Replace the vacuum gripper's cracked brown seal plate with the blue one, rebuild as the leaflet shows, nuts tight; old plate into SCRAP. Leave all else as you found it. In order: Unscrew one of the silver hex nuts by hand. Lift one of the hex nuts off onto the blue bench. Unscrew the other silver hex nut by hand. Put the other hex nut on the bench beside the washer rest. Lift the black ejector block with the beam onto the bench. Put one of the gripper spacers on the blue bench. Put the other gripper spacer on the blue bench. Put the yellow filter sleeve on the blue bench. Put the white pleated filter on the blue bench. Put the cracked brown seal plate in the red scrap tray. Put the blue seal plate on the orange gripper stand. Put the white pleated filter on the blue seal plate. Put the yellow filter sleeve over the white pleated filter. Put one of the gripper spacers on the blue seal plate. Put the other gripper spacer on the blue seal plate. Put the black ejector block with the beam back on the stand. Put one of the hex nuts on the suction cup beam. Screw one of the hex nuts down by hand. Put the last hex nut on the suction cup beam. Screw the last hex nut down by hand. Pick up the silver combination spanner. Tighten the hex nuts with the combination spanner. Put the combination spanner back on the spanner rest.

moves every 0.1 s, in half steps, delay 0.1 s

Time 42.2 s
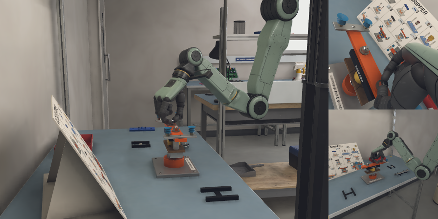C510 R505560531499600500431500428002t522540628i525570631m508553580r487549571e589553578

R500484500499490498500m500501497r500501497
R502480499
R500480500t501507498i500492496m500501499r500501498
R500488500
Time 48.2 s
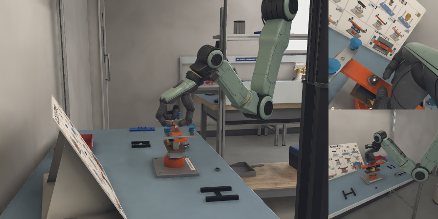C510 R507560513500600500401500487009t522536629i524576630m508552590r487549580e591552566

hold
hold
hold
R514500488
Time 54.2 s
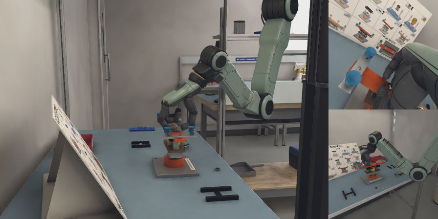C510 R508560503500600500401500488008t522537629i524576631m508552590r487549580e590550562

R483498542
R499498547
R511500542t496503498i500501500
R508502523t498503499
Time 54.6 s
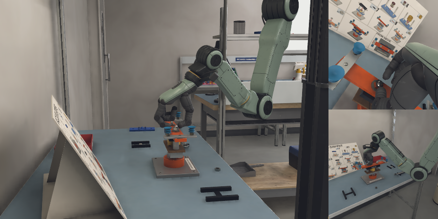C510 R506560511500600500401500487010t523535629i524576630m508552590r487549580e590551565

R504502507t500501500
hold
hold
R514498488
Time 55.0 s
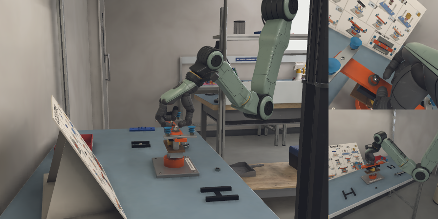C510 R507560513500600500401500487009t522537629i524577630m508552590r487549580e591552567

R522498474
R516500459
R503500450i500498500
R488502463
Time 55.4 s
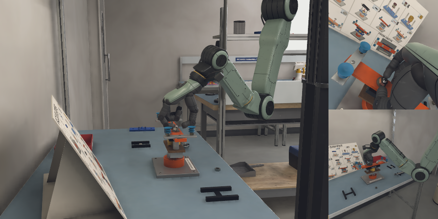C510 R510560507500600500401500488010t522537629i523579631m508552590r487549580e592551564

R475500489i501497500
R475500521i500499500
R482498545
R499498547
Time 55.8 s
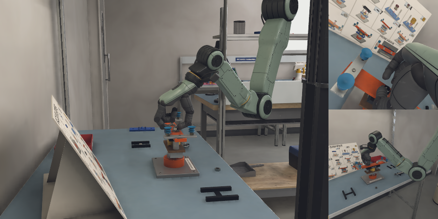C510 R506560506500600500401500487009t526536629i524576631m508552590r487549580e589550562

R512502541t495503499
R523502512t497502499
R526500481t499501500
R516500459
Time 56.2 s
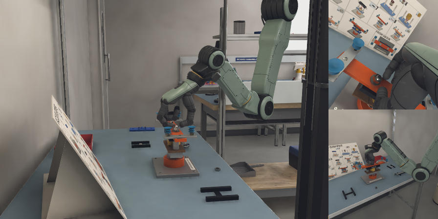C510 R509560512500600499401500487008t521537629i523576631m508552590r487549580e592552566

R503500450t501500500
R488502463
R477500488i501497499
R475500521i500499500
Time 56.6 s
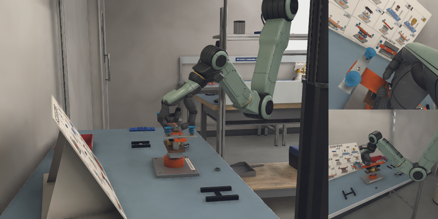C510 R508560503500600500401500488008t522537629i523576631m508552590r487549580e590550562

R483498542
R499498547i500501500
R511500540t496503499
R522502510t498502499
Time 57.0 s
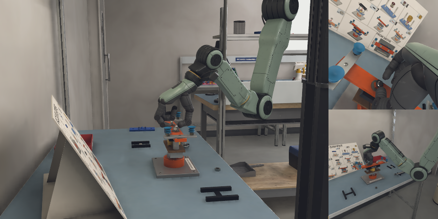C510 R506560511500600500401500487009t523536629i524576631m508552590r487549580e590551564

R526502481
R517500461
R503500450
R488502463i500496499
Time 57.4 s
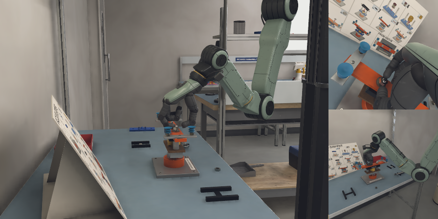C510 R510560507500600500401500488010t522537629i523579631m508552590r487549580e592551565

R475500489t501500500
R475498521
R483498542
R499500547t499500500
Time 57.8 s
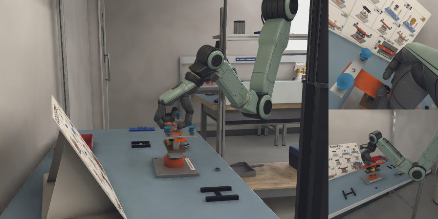C510 R506560506500600500401500487010t526535629i523576631m508552590r487549580e588550562

R512500541t495503499
R520500511
R524500482
R517500458
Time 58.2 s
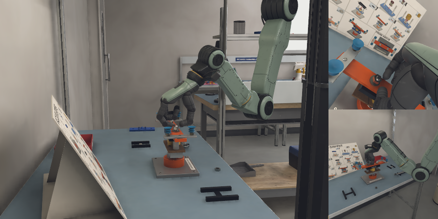C510 R509560512500600499401500487009t522536629i523576631m508552590r487549580e591552566

R503500450
R488502463t501500500
R475500489
R475500521
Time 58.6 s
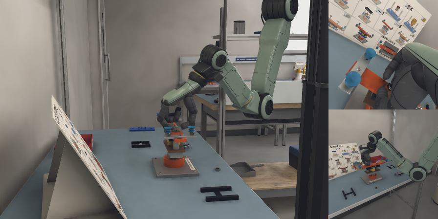C510 R508560503500600500401500488009t522537629i523576631m508552590r487549580e590550562

R483498542
R499500547
R512500541t495503499
R523502512t497503499
